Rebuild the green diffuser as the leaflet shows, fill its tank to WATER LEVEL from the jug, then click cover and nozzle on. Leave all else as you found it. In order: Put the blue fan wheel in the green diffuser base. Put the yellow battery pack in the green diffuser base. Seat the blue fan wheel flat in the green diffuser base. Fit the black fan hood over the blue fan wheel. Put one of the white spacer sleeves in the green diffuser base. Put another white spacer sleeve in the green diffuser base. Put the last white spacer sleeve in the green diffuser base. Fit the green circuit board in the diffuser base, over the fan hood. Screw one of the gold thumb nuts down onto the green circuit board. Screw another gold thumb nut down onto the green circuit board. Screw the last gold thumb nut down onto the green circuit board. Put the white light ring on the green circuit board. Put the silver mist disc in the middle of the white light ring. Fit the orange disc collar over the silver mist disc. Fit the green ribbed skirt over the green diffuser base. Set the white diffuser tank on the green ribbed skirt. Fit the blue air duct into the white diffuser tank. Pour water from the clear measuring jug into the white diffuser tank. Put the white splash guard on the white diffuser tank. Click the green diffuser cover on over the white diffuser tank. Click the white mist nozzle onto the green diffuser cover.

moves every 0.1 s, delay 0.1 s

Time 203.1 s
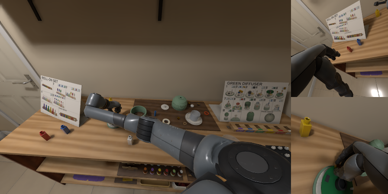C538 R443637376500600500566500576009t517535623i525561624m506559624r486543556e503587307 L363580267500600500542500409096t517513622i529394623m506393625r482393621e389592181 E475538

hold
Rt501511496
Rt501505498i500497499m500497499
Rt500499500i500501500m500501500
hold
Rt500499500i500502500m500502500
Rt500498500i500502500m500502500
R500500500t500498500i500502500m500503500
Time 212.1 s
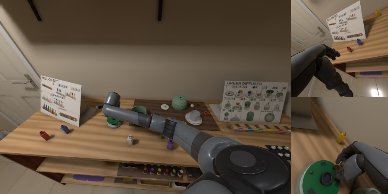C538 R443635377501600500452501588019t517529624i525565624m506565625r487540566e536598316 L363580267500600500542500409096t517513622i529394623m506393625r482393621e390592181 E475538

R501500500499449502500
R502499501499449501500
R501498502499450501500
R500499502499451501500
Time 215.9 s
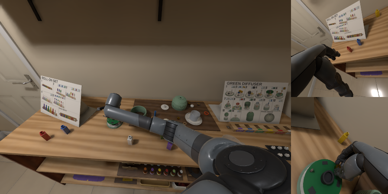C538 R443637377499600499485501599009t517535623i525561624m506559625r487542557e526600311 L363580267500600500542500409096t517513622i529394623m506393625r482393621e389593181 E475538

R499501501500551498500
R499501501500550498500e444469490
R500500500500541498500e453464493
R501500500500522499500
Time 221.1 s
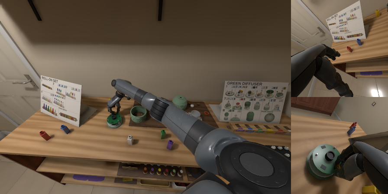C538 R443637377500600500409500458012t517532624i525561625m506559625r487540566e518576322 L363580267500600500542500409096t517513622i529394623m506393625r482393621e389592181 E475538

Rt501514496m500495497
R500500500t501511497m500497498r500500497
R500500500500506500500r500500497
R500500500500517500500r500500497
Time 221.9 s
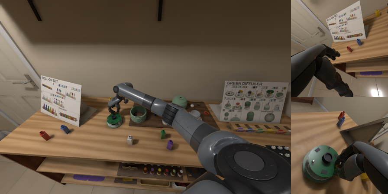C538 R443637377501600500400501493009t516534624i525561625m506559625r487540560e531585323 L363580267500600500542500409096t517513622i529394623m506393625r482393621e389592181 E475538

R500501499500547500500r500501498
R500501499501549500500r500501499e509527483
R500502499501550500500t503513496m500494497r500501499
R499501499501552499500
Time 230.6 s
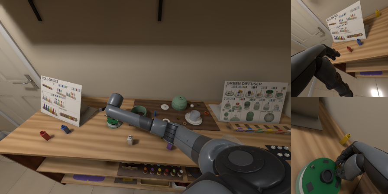C538 R443637377499600501459499591008t514534623i524558625m506558624r486543556e533603312 L363580268500600500542500409096t517513622i529394623m506393625r482393621e389592182 E475538

R501507500499527499500
R501507500499534499500
R501507500500534499500e476491499
R501507499500522499500e487490503
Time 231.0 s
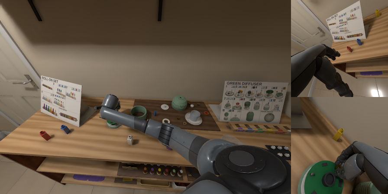C538 R443638377500600500497500600008t514534623i524558625m506559624r486543556e523601310 L363580268500600500542500409096t517513622i529394623m506393625r482393621e389592182 E475538

R502507500
Rt510522492m500490495
hold
R502507500499503500500
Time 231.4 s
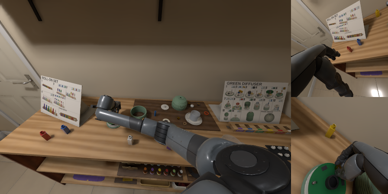C538 R443638377500600500509500600008t514534623i524558625m506559624r486543556e522599311 L363580268500600500542500409096t517513622i529394623m506393625r482393621e389593181 E475538

R502507500499517500500
R501507500499532499500
R501507500500539499500
R501507500500540499500e455471490
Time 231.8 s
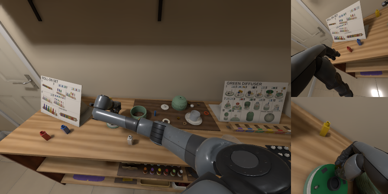C538 R442638377499600500539500592007t516535623i524557625m506560624r486543556e509594308 L363580268500600500542500409096t517513622i529394623m506393625r482393621e389592181 E475538

R503507499499526499500e470477495
R504506498499511499500t505519493i499493497m500487495
hold
R503506498t500517494i500496498m500488496
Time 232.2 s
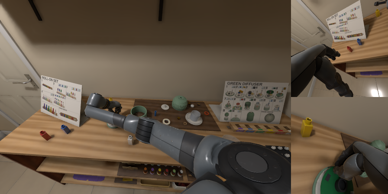C538 R443638377500600500565500576003t521538623i524554624m506561624r486543556e503588307 L363580267500600500542500409096t517513622i529394623m506393625r482393621e390592181 E475538

hold
R502506498
Rt499513495i500496499m500490496
R503505498t500505499i500498500m500496499
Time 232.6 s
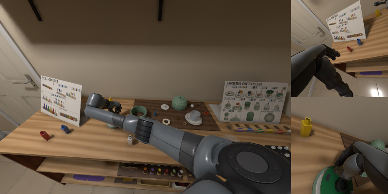C538 R443638377500600500565500576004t521538623i524555623m506561625r486543556e502587307 L363580268500600500542500409096t517513622i529394623m506393625r482393621e390592181 E475538

R503504498t500499500i500501500m500500499
R502503498t500499500m500501500
Rt500498500i500502500m500501500
R502502499t500498500i500502500m500502500
R502501499t500495500i500504500m500504500
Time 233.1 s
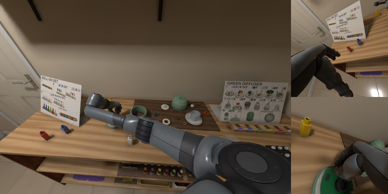C538 R443638377500600500566500576008t521536623i524557624m506563625r486543556e502588306 L363580267500600500542500409096t517513622i529394623m506393625r482393621e390592181 E475538

R501494499i500503499m500504500
R501484499t500496500m500501500
R500471500t500499500m500498500
R501462500500499500500t498499500i500503501r500498504
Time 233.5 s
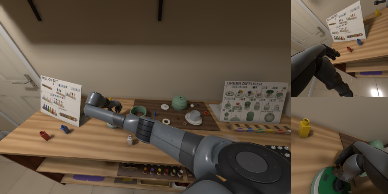C538 R443634377500600499566500575016t521532623i525560623m506567625r486543556e503588307 L363580267500600500542500409096t517513622i529394623m506393625r482393621e389592181 E475538

R509462500500493500500t497499500r500499505
R521468500500486500500t497498500i500503501r500499505
R534480500500480500500r500499506e550523515
R542491500499476500500
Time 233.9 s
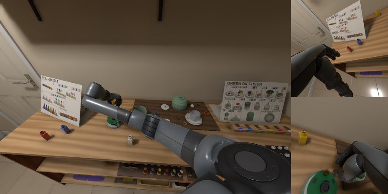C538 R450617377499600500554500584018t518530623i525563624m506564625r487542561e518593314 L363580267500600500542500409096t517513622i529394623m506393625r482393621e390592181 E475538

R545497499499474499500t499499500i500501500r500499504
R544499498500473500500
R544499498499473500500
R545499499499474500500
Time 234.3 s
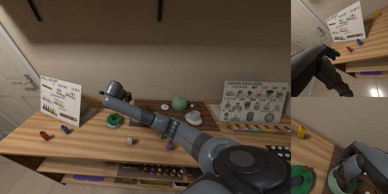C538 R469616376500600500517500599019t517529623i525565624m506564625r487540566e544602313 L363580267500600500542500409096t517513622i529394623m506393625r482393621e389592181 E475538

R545500499499474500500e560504491
R545500499499474500500
R545500499500474500500
R545500499500474500500
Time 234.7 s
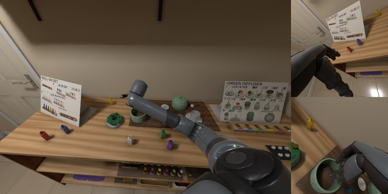C538 R489615376500600500477500597019t517529623i525565624m506564625r487540566e570602308 L363580267500600500542500409096t517513622i529394623m506393625r482393621e389592181 E475538

R545500499499474500500
R544500499499474500500
R544500499499474501500
R545500500499474501500
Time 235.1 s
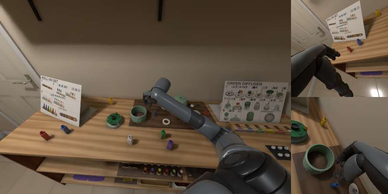C538 R506616375501600500444500583019t517529623i525565624m506564625r487540566e585599301 L363580267500600500542500409096t517513622i529394623m506393625r482393621e389592181 E475538

R545499500499474500500
R545500500499474500500
R544501500500473500500
R543503500499474500500
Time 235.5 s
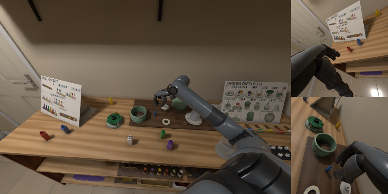C538 R526615375500600500416500554019t517529623i525565624m506564625r487540566e597593294 L363580267500600500542500409096t517513622i529394623m506393625r482393621e389592181 E475538

R543505500499474500500
R542508499499474500500
R541513499499473499500
R538519500499473499500
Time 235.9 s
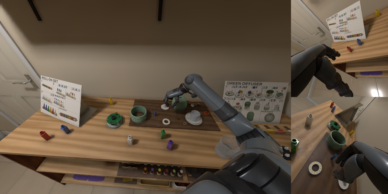C538 R547618375499600501401499512019t517529623i525565624m506564625r487540566e600588294 L363580267500600500542500409096t517513622i529394623m506393625r482393621e389592181 E475538

R534528500499476499500
R528535499499480500500
R518535499499487500500
R508528500499493499500
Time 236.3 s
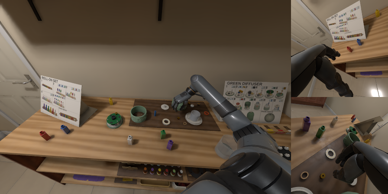C538 R560629374499600500402499480019t517529623i525565624m506564625r487540566e598588296 L363580267500600500542500409096t517513622i529394623m506393625r482393621e389592181 E475538

R502516500
hold
R500500499
hold
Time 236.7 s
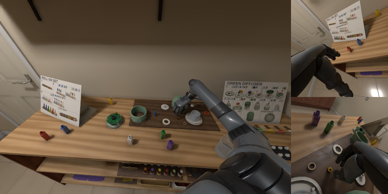C538 R562637374500600499403500474019t517529623i525565624m506564625r487540566e596590298 L363580267500600500542500409096t517513622i529394623m506393625r482393621e389592181 E475538

Rt500497500i500503500m500503500
R501504499t500496500i500504500m500505500
R502510497m500504500
R502516496i500502500
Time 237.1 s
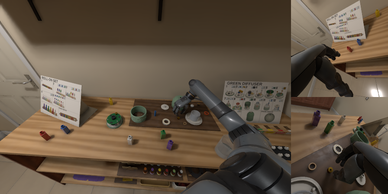C538 R562638374500600499403500474025t517526623i525568624m506568625r487540566e597591297 L363580267500600500542500409096t517513622i529394623m506393625r482393621e389592181 E475538

R502520496
R501520497
R501516499
R500508500
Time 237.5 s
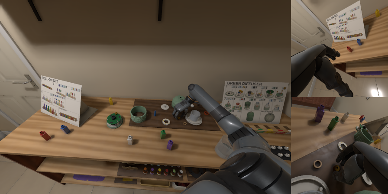C538 R563646373500600499403500474027t517525623i526569624m506569625r487540566e595593296 L363580267500600500542500409096t517513622i529394623m506393625r482393621e389592181 E475538

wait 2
Rt499499501
hold
R500501500i500501501
R500500500
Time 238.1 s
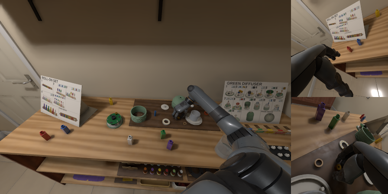C538 R563647373500600499403500474027t517525624i526569624m506569624r487540566e596593296 L363580268500600500542500409096t517513622i529394623m506393625r482393621e389592181 E475538

hold
hold
Ri500500499
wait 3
Rt500506499i500497500m500495500
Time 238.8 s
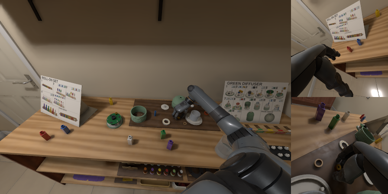C538 R563647373500600499403500474028t517524624i526569624m506569624r487540566e596593296 L363580267500600500542500409096t517513622i529394623m506393625r482393621e389592181 E475538

hold
Rt500506500i500497501m500495500
Rt500504500i500497500m500495500
Rt500503500i500496500m500495500
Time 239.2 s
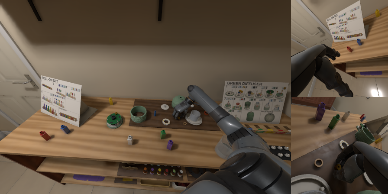C538 R563647373500600499403500474018t516530624i525566625m506563625r487540566e596593296 L363580267500600500542500409096t517513622i529394623m506393625r482393621e389592181 E475538

Rt500505500i499494500m500495500
Rm500495500
Rt500502500i500495500m500499500
Rt500503499i500498499m500499499
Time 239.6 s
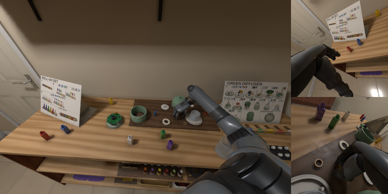C538 R563647373500600499403500474012t516532624i525561625m506559625r487540566e596593296 L363580267500600500542500409096t517513622i529394623m506393625r482393621e389592181 E475538

Rt501508498i500497499m500497498r500500499
Rt501513496i500495498m500494497r500500497
Rt502515495i500494498m500493497
Rt502514496i499493498r500500497e502497500
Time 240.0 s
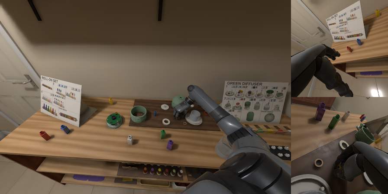C538 R563647373500600499403500474009t516534623i525560625m506558624r487540564e596593296 L363580267500600500542500409096t517513622i529394623m506393625r482393621e389592181 E475538

Rt502513496r500500497e507488501
Re511480502
R500500500r500500497e510478504
R500497500e508481503
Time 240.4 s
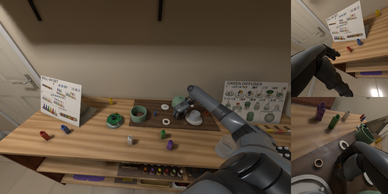C538 R562647373500600499403500474009t517534623i525560625m506558624r487540561e599586297 L363580267500600500542500409096t517513622i529394623m506393625r482393621e389592181 E475538

R500490500r500501497e506487502
R498480500
R494468500501499500500
R485461499500498500500r500501498
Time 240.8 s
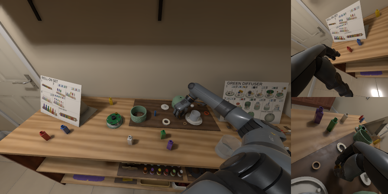C538 R562641372500600500403500474009t517534623i525560625m506558624r487541558e601582297 L363580267500600500542500409096t517513622i529394623m506393625r482393621e389592181 E475538

R473462498500496500500
R462469497500495500500
R454478497499494500500
R450486497499494501500
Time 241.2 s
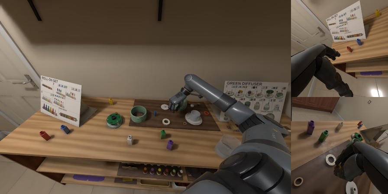C538 R546625371501600500406501467009t517534623i525560625m506558624r486542556e599578302 L363580267500600500542500409096t517513622i529394623m506393625r482393621e389592181 E475538

R449492497500494501500
R448496496500494501500e479506518
R448499496500494500500
R448500496500494500500
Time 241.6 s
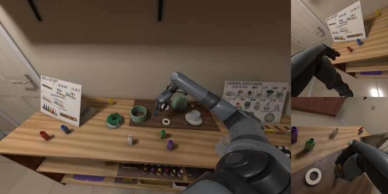C538 R525622370500600499409500459009t517534623i525560625m506558624r486542556e593580307 L363580267500600500542500409096t517513622i529394623m506393625r482393621e389592181 E475538

R447500495500494501500
R448500496501495501500
R448500496501495501500
R448500496500494500500
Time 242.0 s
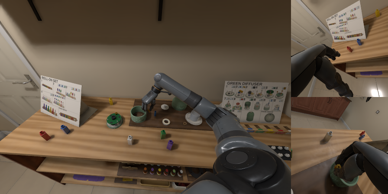C538 R502622368500600500413500451009t517534623i525560625m506558624r486542556e580584315 L363580267500600500542500409096t517513622i529394623m506393625r482393621e389592181 E475538

R448500496500494500500
R447500496500495501500
R447500496501495501500
R447499496501494500500
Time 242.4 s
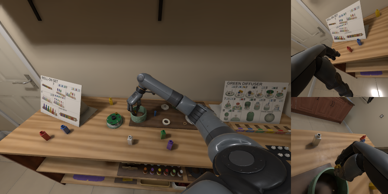C538 R475622366500600499418500443009t517534623i525560625m506558624r486542556e557585323 L363580267500600500542500409096t517513622i529394623m506393625r482393621e389592181 E475538

R448500496501494500500
R448501496501494501500
R448502496500495501500
R449504497500495501500
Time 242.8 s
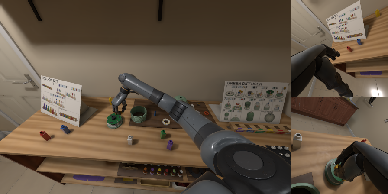C538 R455623365500600499423500436009t517534623i525560625m506558624r486542556e540583325 L363580267500600500542500409096t517513622i529394623m506393625r482393621e389592181 E475538

R452507497501495501500
R458509497501495501500
R472510498
R484510500501498501500
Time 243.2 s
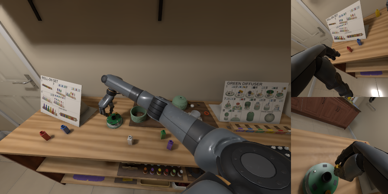C538 R436626363500600499428499430009t517534623i525560625m506558624r486542556e515574322 L363580267500600500542500409096t517513622i529394623m506393625r482393621e390592181 E475538

R492510500e458472481
R496506498e470479485
R499502499e489492495
Re497499499
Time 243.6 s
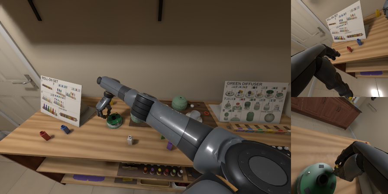C538 R432630362499600499429499429009t517534623i525560625m506558624r486542556e500564315 L363580267500600500542500409096t517513622i529394623m506393625r482393621e390593181 E475538

hold
R501500500500500499500
hold
hold
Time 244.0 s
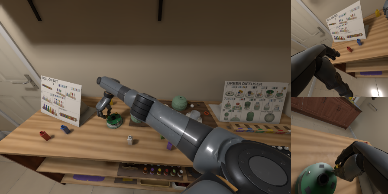C538 R432630363500600500429500430009t517534623i525560625m506558624r486542556e499564314 L363580267500600500542500409096t517513622i529394623m506393625r482393621e389592181 E475538

hold
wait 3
R500500500
hold
hold
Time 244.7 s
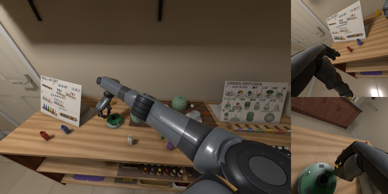C538 R432630363500600500429500430009t517534623i525560625m506558624r486542556e500565315 L363580267500600500542500409096t517513622i529394623m506393625r482393621e390592181 E475538

R499501502500502500500e514510507
R500502502500505500500e528522514
R502503502500507500500e529522513
R501502502500507501500t501512496i499492497m500494498r500501500
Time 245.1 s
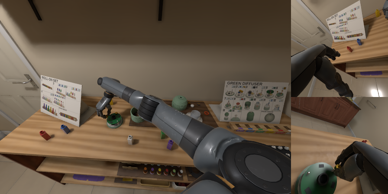C538 R432630364500600500424501434009t517534623i525560625m506558624r486542556e508571319 L363580267500600500542500409096t517513622i529394623m506393625r482393621e389592181 E475538

R501502500500505501500
hold
hold
hold
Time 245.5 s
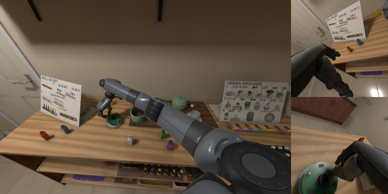C538 R432631364500600500422500438009t516533623i525559624m506558625r486543556e512574320 L363580267500600500542500409096t517513622i529394623m506393625r482393621e389592181 E475538

R501503500
R501506500
R501508499
R500507499
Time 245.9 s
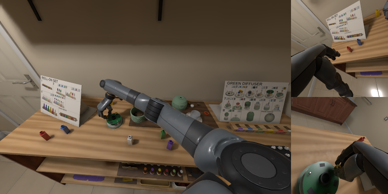C538 R432633364499600500422500438009t516533623i525559624m506558625r486543556e512575320 L363580267500600500542500409096t517513622i529394623m506393625r482393621e389592181 E475538

R499506500
R498505500
R499504500
R500503500
